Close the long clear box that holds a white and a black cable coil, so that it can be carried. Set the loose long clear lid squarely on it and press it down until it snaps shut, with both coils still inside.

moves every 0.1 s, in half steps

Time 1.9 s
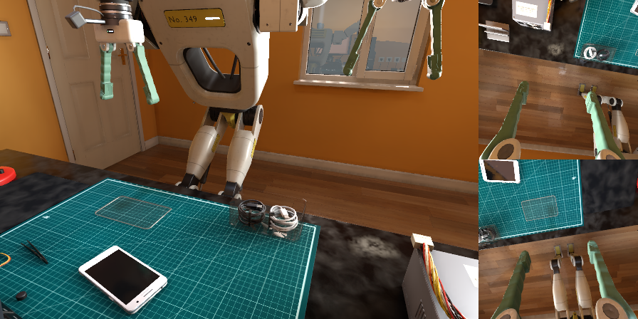C523 R433534414500600500407500538124e380430458 L567515379500600500407500538124e601418442

L500500500500500500482
L492504501496502504500
L482508501489502509500
L470514504483504517500
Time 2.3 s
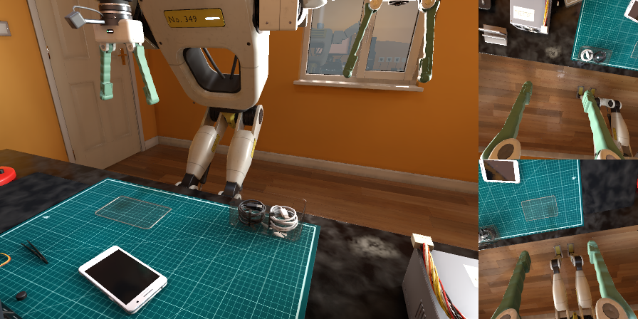C523 R433534414500600500407500538124e380430458 L564516379496600495408498539106e604420444

L458520505478508524500
L450524506476510528500
L446524504478510528500e563580537
L442524504480512528500e543554539
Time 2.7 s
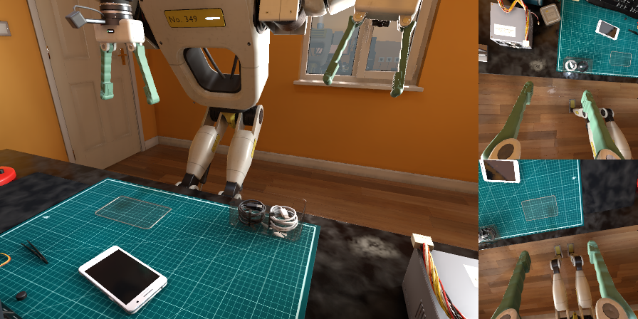C523 R433534414500600500407500538124e380430458 L554521380476595479412488546106e618437451

L438526507480514530500e533542540
L432528507482516529500e532550530
L426532508484518529500e525554514
L418536506484522527500e516554499
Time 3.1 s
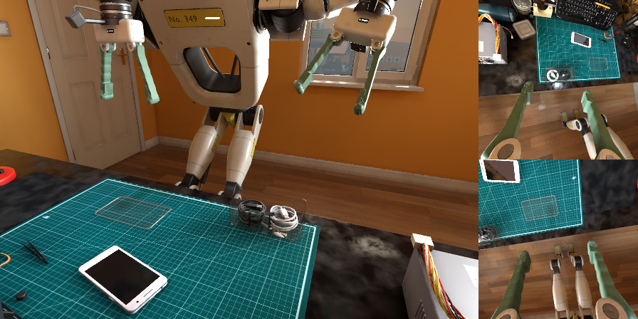C523 R433534414500600500407500538124e380430458 L539527381454584472423477559106e624447457

L412540507486526525500
L404542509486530521500
L402544508485530517500
L400546506487530511500
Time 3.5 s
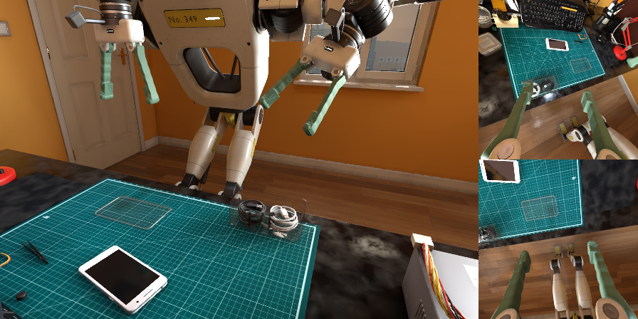C523 R433534414500600500407500538124e380430458 L518536383437574476441475576106e625462450

L402546506488530507500
L404546505488532505500e458636429
L402546506488532501500e444620428
L400546506488532499500e426608423
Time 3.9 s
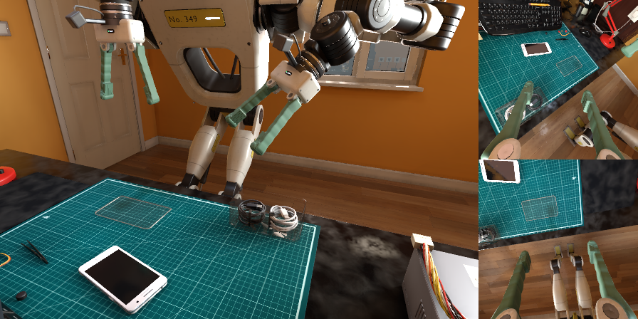C523 R433534414500600500407500538124e380430458 L497546384431571486462481590106e617490434

L398548506488532497500e416598426
L400550506488532495500
L402550506489534493500
L402548504489534493500
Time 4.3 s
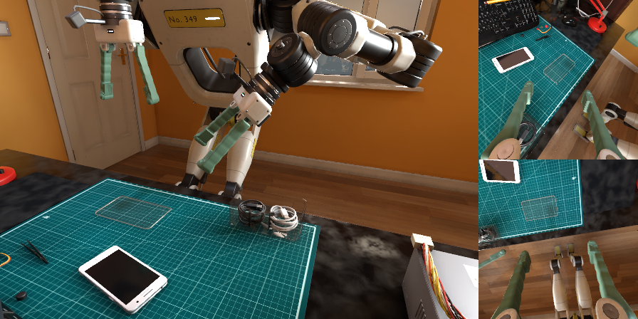C523 R433534414500600500407500538124e380430458 L476557384431572498485489598106e598509419

L402548504489534491500
L404552503489534491500
L406552503489534489500
L408554503489532489500
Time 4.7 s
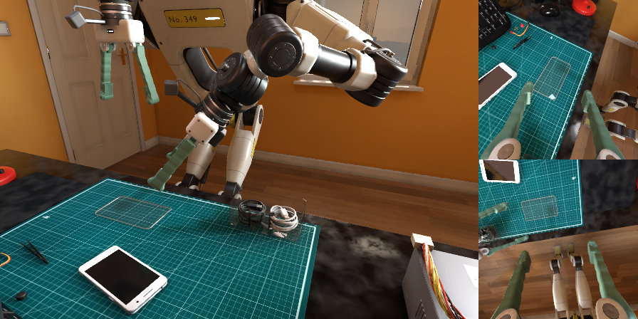C523 R433534414500600500407500538124e380430458 L456568385437577509510497599106e573517407

L410554503489532489500
L416556504491532487500e381488463
L426554502493530485500e387476469
L444548500493522487500
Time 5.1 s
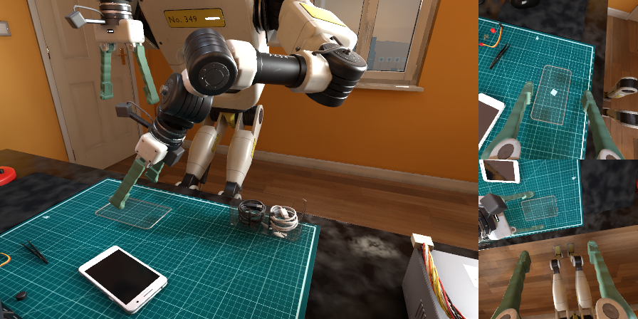C523 R433534414500600500407500538124e380430458 L438579385448583519533500594106e548516399

L466540501495514488500
L484528499495506490500
L494516498
L498506500498500498500
